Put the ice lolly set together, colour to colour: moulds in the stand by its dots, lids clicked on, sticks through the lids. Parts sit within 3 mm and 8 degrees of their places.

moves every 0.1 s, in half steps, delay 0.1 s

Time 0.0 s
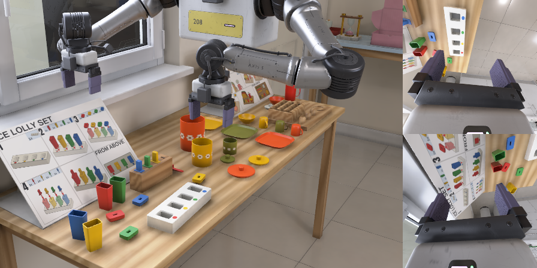C522 R415607589500600500583500445094e395592662 L509620559500600500583500445094e589581544

hold
B504500501
B516500505
B532500509
B546500514
B555499516
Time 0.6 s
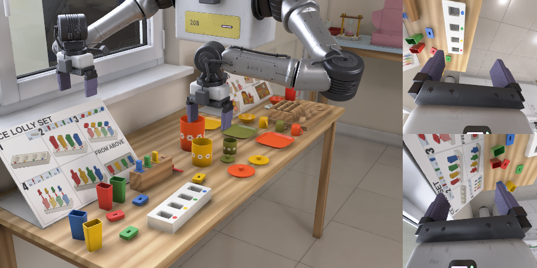C522 R414608584500600500584500446094e392592655 L508620555500600500584500446094e587581540

B559498518
B559498517
B553498516
B542498512
B527498508
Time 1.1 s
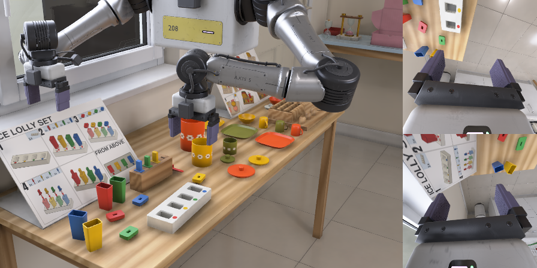C522 R401607549500600500587500452094e377592623 L497619526500600500587500452094e578581520

hold
hold
hold
hold
hold
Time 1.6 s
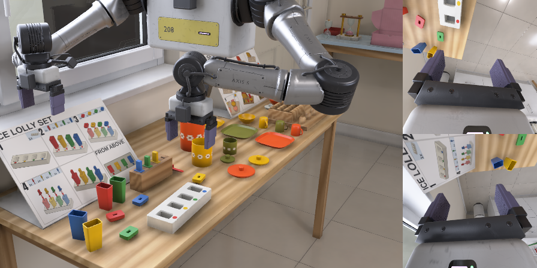C522 R400608545500600500588500452094e373592616 L496620524500600500588500452094e576581515

hold
hold
hold
hold
L483504497500498500470
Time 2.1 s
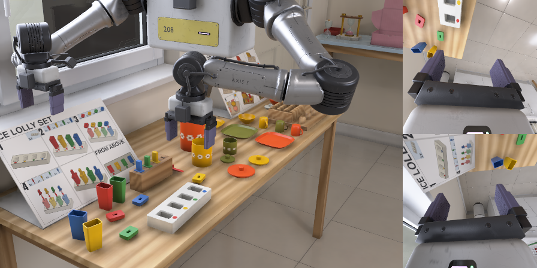C522 R400607545500600500588500452094e373592616 L496620523500600500588500452094e576581515

L466510492500494500500
L441528486500482500500
L426544483500470500500
L420556484500458500500
L422558484500450500500
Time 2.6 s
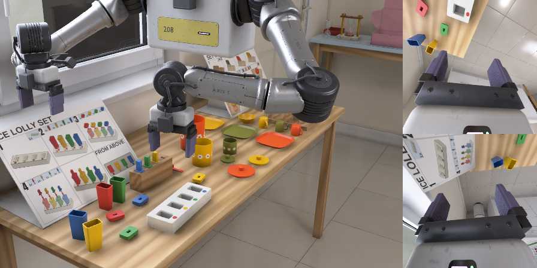C522 R400607545500600500588500452094e373592616 L483627520501600501594500467079e566585515

L426558483498446500500
L426558483498446502500
L424558483498446502500
L424560483498446500500
L424558483498446500500
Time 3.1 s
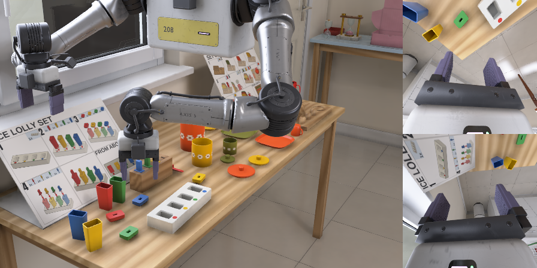C522 R400607545500600500588500452094e373592616 L463642516500600501599500514064e546596518

L424558483498446502500e423522526
L426560483500446502500
L428560483500450500500
L432558484498460500500
L441552486498472500500
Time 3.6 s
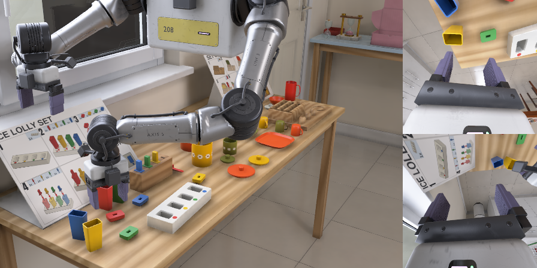C522 R400607545500600500588500452094e373592616 L444657512501600501582499557064e525602526

L457540489
L472528493498494502500
L487518494
L498514498
L500508500
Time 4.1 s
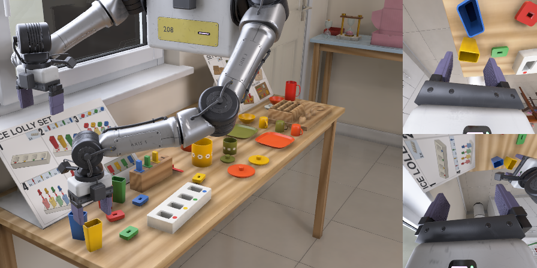C522 R400607545500600500588500452094e373592616 L435666510500600500576500565064e512603532

hold
hold
hold
hold
L498510498500498498491
L495522497
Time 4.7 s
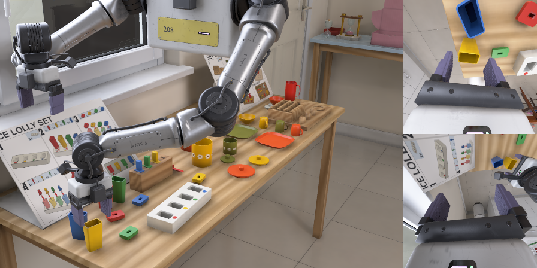C522 R400607545500600500588500452094e373592616 L435666510500600500576500564064e512603533

L496532499500498500500
L500536500
L500528500
L500516500
L500506498
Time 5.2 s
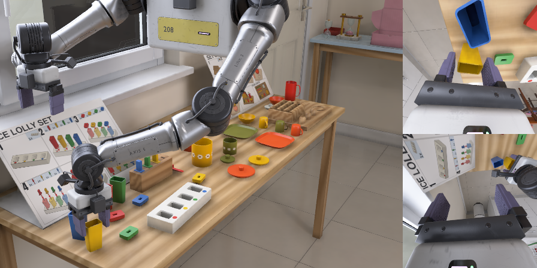C522 R400607545500600500588500452094e373592616 L435674509500600500576500566055e508604536

hold
L500500500
hold
L500500500500500500476
hold
hold
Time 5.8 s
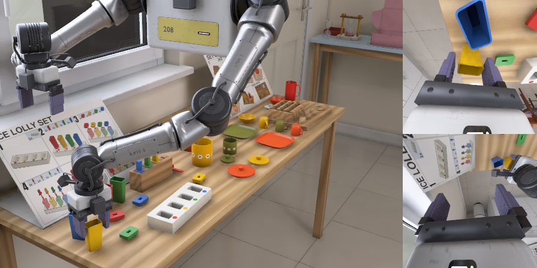C522 R400607545500600500588500452094e373592616 L435675509500600500576500566054e508604536

hold
hold
hold
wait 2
L503482504
L509464506500504500500
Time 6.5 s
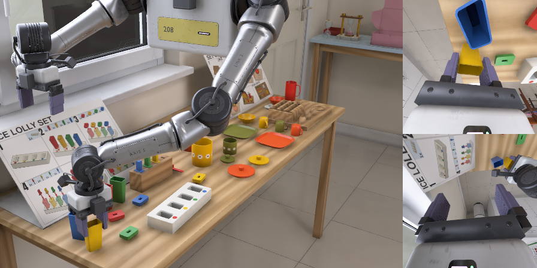C522 R400607545500600500588500452094e373592616 L435674509500600500576500566043e508604536

L530456521500518500500e559502469
L552460539500532500500e583506465
L566470551500544500500
L569482555502552500500
L567490555502554498500
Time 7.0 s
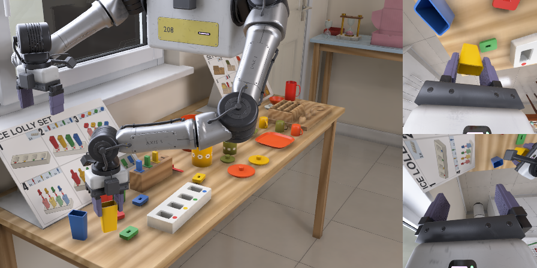C522 R400607545500600500588500452094e373592616 L446664518499600499589501545043e524606529

L566492553502556498500
L566492551502556498500
L566494551502556500500e564490484
L566496553502556500500
L566496553500556500500
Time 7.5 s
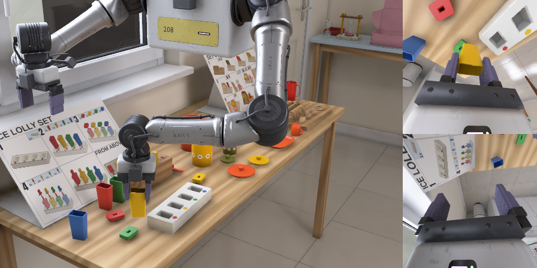C522 R400607545500600500588500452094e373592616 L461662530500600499600500502043e542606526

L568498553500554498500
L566498553502552498500
L561500548502542498500
L555500543500528500500
L541504533500514500500e533494500
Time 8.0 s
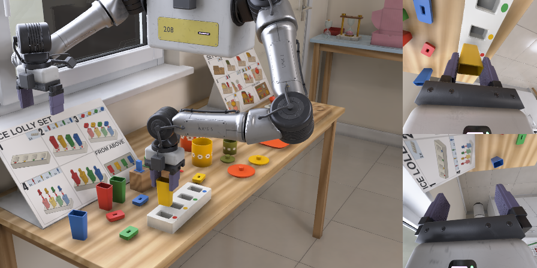C522 R400607545500600500588500452094e373592616 L478661543500600500590500457043e557603524

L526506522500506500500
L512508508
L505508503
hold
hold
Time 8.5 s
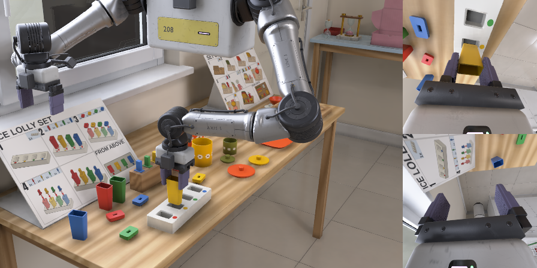C522 R400607545500600500588500452094e373592616 L485663548500600500587500451043e562603525

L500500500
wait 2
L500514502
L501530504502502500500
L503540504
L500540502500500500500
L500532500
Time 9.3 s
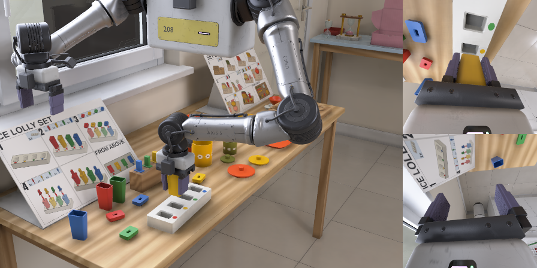C522 R400607545500600500588500452094e373592616 L485668549500600500587500450041e562605526

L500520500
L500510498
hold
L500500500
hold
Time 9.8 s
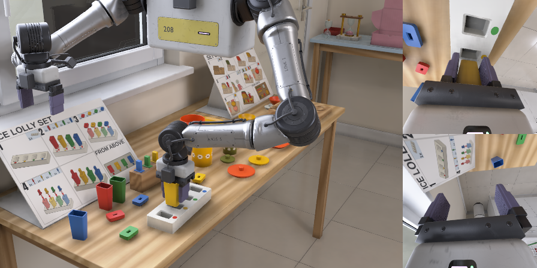C522 R400607545500600500588500452094e373592616 L485673549500600500587500451042e561607528

hold
L500500498500500500522
hold
L498498498
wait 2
L500496500
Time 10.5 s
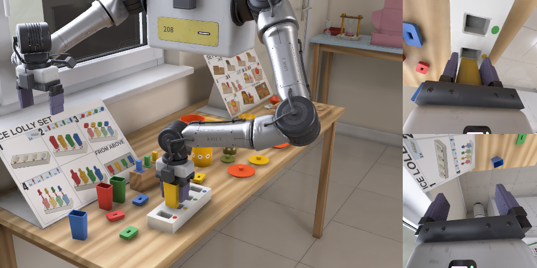C522 R400607545500600500588500452094e373592616 L485673548500600500587500451050e561607527

L500480500
L496460501
L472446505
L445444510e447492485
L416458517e415500491
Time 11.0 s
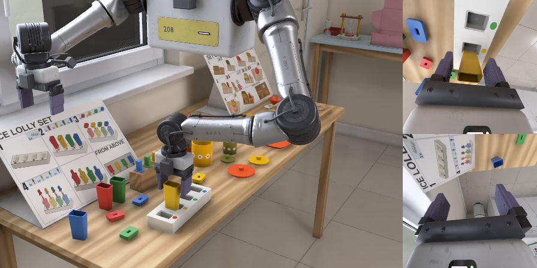C522 R400607545500600500588500452094e373592616 L483666549500600500587500451064e560605526

L396474521500498500500e397508502
L388488522e389510516
L388494522500498500500e390508522
L388500522e391506528
L390506522500498500500e394504533
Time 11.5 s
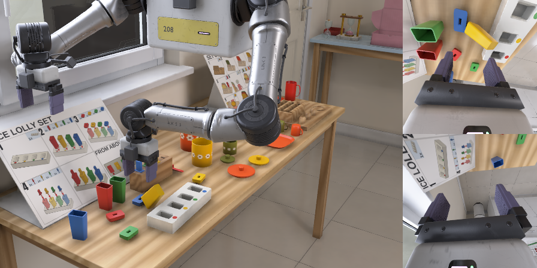C522 R400607545500600500588500452094e373592616 L457659554500600500588500452064e534606527

L402514520
L422522516
L449528509
L474528505
L492524501
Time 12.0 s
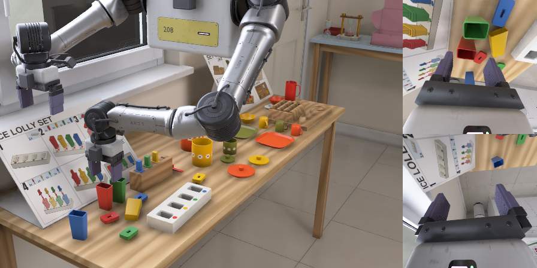C522 R399607545500600500588500452094e373592616 L434663558501600500588500453064e512607536

L498516500
hold
hold
hold
hold
hold
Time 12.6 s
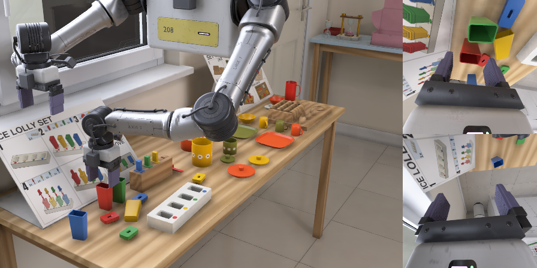C522 R400607545500600500588500452094e373592616 L433667559500600500588500453064e511608538

L502512498500498500491
L502522498500496500500
L502532500
L500534500
L500528500
L498516500
